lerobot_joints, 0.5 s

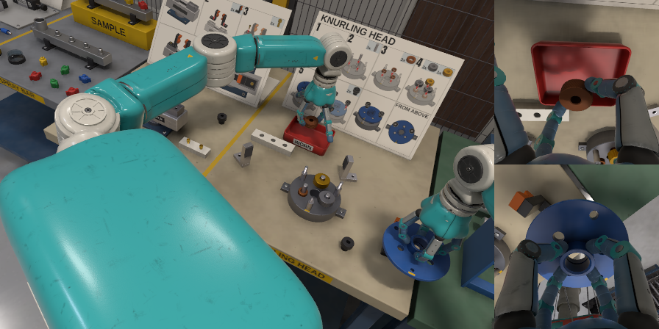R joints 93 59 -69 102 102 -95 -142, 459 -202 135, 0 -1 -100, -90 -44 1, 33, tips 0 -23 122, 24 0 123, 0 24 123, -23 0 122. L joints 91 34 -73 46 -88 91 10, 628 213 70, 2 -1 -100, 94 -34 2, 34, tips 0 22 121, 98 0 106, 0 -26 126, -98 0 106. Torso joints 367. Base. Camera -79 -217 681, 52 47 -72, 76 -64 13
{"right_j1.pos": 93.2, "right_j2.pos": 58.5, "right_j3.pos": -69.1, "right_j4.pos": 102.0, "right_j5.pos": 102.5, "right_j6.pos": -95.5, "right_j7.pos": -141.9, "right_grip.pos": 26, "right_thumb_x.pos": 0.0, "right_thumb_y.pos": -22.5, "right_thumb_z.pos": 122.2, "right_index_x.pos": 23.6, "right_index_y.pos": 0.0, "right_index_z.pos": 122.6, "right_middle_x.pos": 0.0, "right_middle_y.pos": 24.1, "right_middle_z.pos": 122.7, "right_ring_x.pos": -23.1, "right_ring_y.pos": 0.0, "right_ring_z.pos": 122.5, "left_j1.pos": 91.4, "left_j2.pos": 34.4, "left_j3.pos": -72.5, "left_j4.pos": 46.4, "left_j5.pos": -88.3, "left_j6.pos": 91.5, "left_j7.pos": 10.2, "left_grip.pos": 27, "left_thumb_x.pos": 0.0, "left_thumb_y.pos": 21.7, "left_thumb_z.pos": 121.2, "left_index_x.pos": 98.3, "left_index_y.pos": 0.0, "left_index_z.pos": 106.1, "left_middle_x.pos": 0.0, "left_middle_y.pos": -25.9, "left_middle_z.pos": 125.6, "left_ring_x.pos": -98.4, "left_ring_y.pos": 0.0, "left_ring_z.pos": 106.3, "t1.pos": 367.3, "forward.pos": 0.0, "left.pos": 0.0, "turn_left.pos": 0.0}

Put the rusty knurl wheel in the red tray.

{"right_j1.pos": 93.3, "right_j2.pos": 58.6, "right_j3.pos": -69.1, "right_j4.pos": 102.0, "right_j5.pos": 102.6, "right_j6.pos": -95.6, "right_j7.pos": -141.9, "right_grip.pos": 15, "right_thumb_x.pos": 0.0, "right_thumb_y.pos": -0.4, "right_thumb_z.pos": 109.9, "right_index_x.pos": -9.4, "right_index_y.pos": 2.0, "right_index_z.pos": 101.6, "right_middle_x.pos": 0.0, "right_middle_y.pos": -9.8, "right_middle_z.pos": 101.8, "right_ring_x.pos": 9.9, "right_ring_y.pos": 2.0, "right_ring_z.pos": 101.5, "left_j1.pos": 87.2, "left_j2.pos": 33.0, "left_j3.pos": -73.6, "left_j4.pos": 46.9, "left_j5.pos": -89.9, "left_j6.pos": 86.5, "left_j7.pos": 10.8, "left_grip.pos": 16, "left_thumb_x.pos": 0.0, "left_thumb_y.pos": 9.7, "left_thumb_z.pos": 115.5, "left_index_x.pos": 97.6, "left_index_y.pos": 0.0, "left_index_z.pos": 106.6, "left_middle_x.pos": 0.0, "left_middle_y.pos": -8.4, "left_middle_z.pos": 119.1, "left_ring_x.pos": -98.1, "left_ring_y.pos": 0.0, "left_ring_z.pos": 106.3, "t1.pos": 367.3, "forward.pos": 0.2, "left.pos": 0.0, "turn_left.pos": 0.0}
